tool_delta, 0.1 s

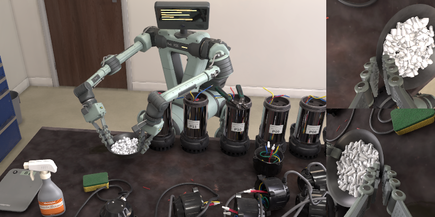R -240 804 1181, 45 72 -53, -80 59 12, 6. L -97 800 1124, -29 94 17, -82 -33 47, 8. Camera 903, -1 48 88, 100 2 0

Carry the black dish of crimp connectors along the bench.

R500524478502501501494 L504528514503500501498
